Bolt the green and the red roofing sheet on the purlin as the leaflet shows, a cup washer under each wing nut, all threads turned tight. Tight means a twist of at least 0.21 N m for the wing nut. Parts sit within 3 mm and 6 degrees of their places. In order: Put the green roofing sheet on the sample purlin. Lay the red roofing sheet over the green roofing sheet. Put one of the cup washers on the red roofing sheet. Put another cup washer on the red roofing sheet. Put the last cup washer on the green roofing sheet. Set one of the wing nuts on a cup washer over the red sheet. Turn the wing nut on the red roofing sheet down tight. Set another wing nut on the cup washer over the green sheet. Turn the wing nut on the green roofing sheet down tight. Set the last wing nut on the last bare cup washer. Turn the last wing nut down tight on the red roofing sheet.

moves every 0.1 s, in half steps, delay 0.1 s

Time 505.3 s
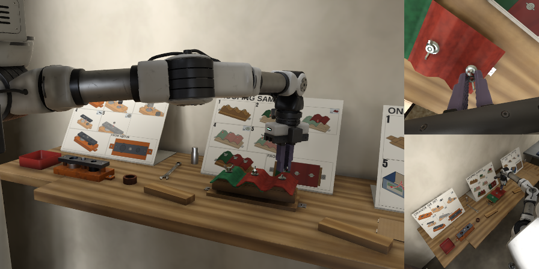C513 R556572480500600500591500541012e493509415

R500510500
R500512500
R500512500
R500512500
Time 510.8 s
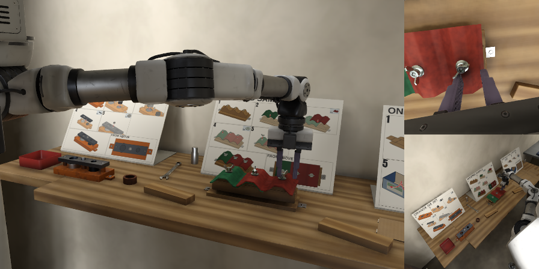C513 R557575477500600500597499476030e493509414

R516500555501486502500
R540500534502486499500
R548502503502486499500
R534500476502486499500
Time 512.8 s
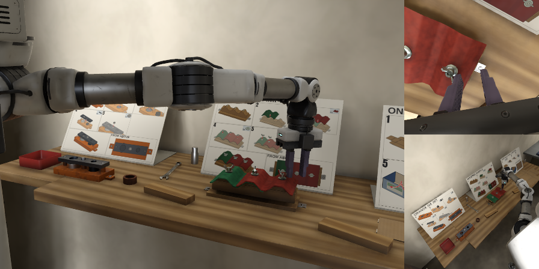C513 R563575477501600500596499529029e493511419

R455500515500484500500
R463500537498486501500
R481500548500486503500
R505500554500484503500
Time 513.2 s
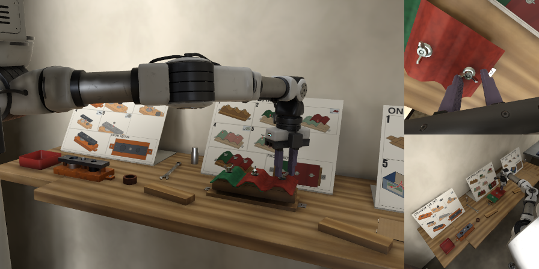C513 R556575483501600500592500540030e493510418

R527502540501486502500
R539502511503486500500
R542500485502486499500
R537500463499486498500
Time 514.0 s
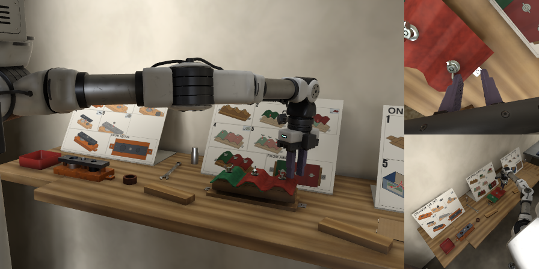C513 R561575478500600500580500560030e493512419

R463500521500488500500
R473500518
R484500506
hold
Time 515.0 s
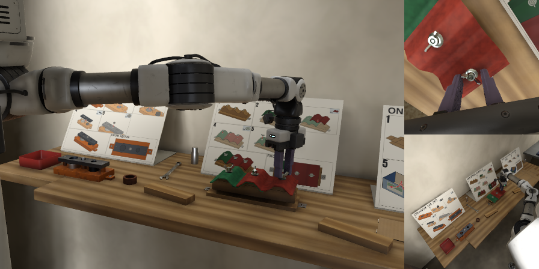C513 R556576480501600500577500563030e493511415

hold
hold
hold
R501500502500516500500
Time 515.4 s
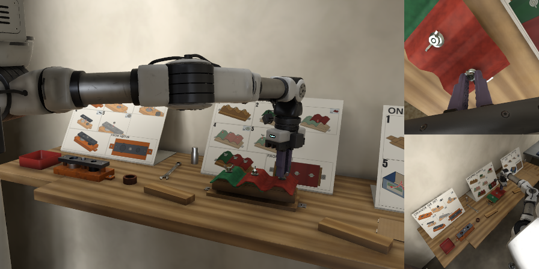C513 R556576480500600500577500563012e493511415

R501500502500552500500
R501500502500578500500
R501500502500584500500
R503500500500576500500
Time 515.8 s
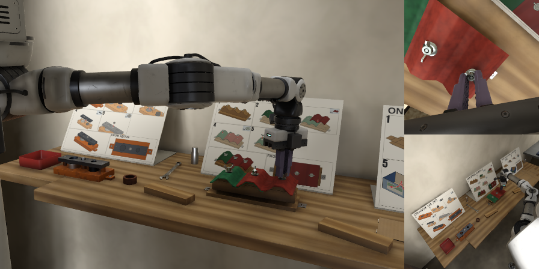C513 R556576480500600500596500529011e493510415

R503500500500566500500
R503500500500558500500
R503500500499554498500
R503500500499550498500
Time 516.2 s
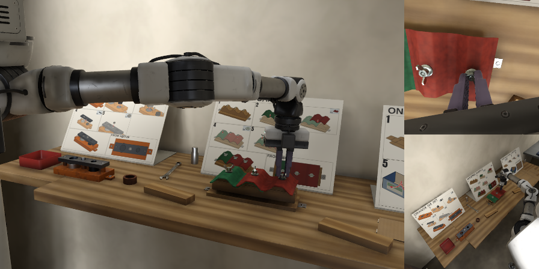C513 R556576480499600500599501484011e493510416

R503500500500536497500
R503500500500526497500
R503500500500522500500
R503500500500520500500
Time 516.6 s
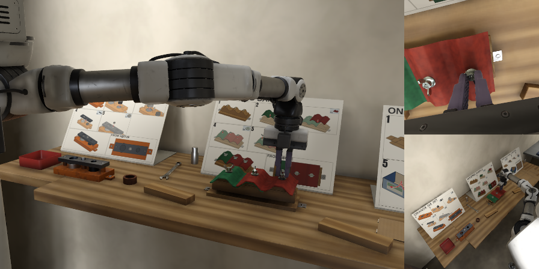C513 R556576480500600500592500462012e493509415

R500500500500498500500
hold
hold
hold
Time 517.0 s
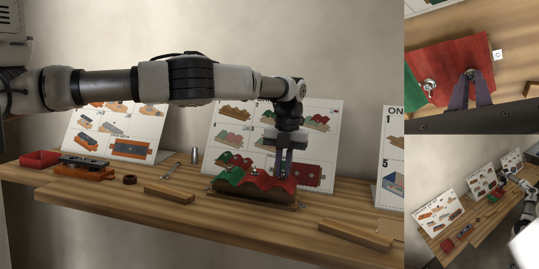C513 R556576480500600500592500461011e493509415

hold
R500500500500500500519
hold
hold
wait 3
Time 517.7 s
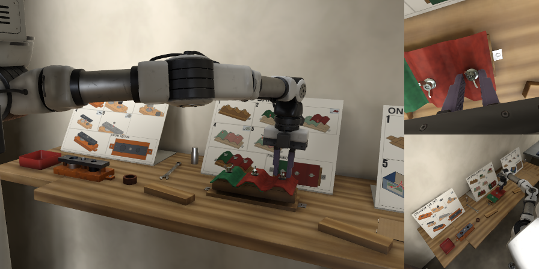C513 R556576480500600500592500461030e493509415

R500498500
R500476500
R500450497
R495430485
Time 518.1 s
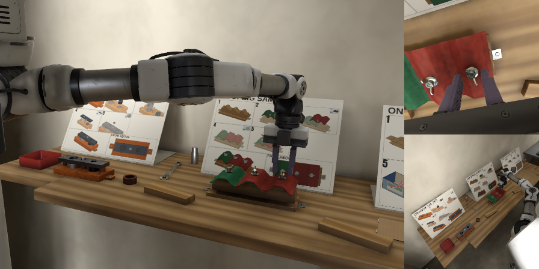C513 R556569480500600500592500461030e493507415

R488426471
R480438446
R472454429
R467464420
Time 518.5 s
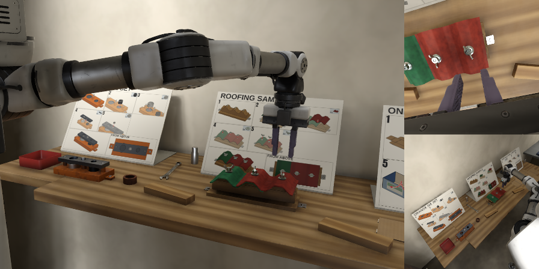C513 R552557470500600500592500461030e490498403

R469470424
R473474436
R480482449
R488490471
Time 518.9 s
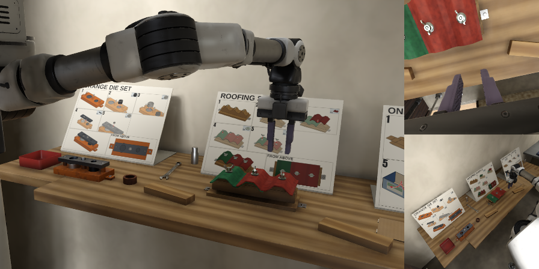C513 R546552456500600500592500461030e485494389

hold
hold
R500500500
hold
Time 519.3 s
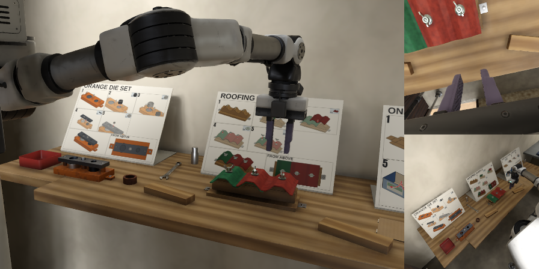C513 R546551455500600500592500461030e484494388

hold
hold
hold
hold
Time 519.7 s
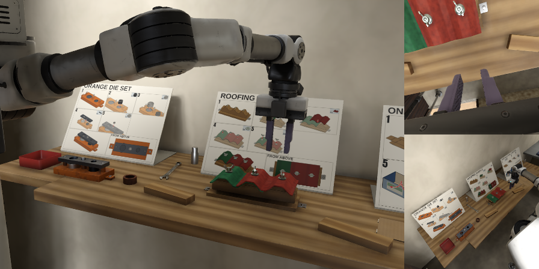C513 R546551454500600500592500461030e484494388

hold
hold
hold
hold
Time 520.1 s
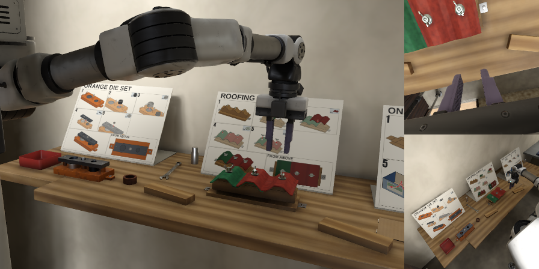C513 R546551454500600500592500461030e484494388

done
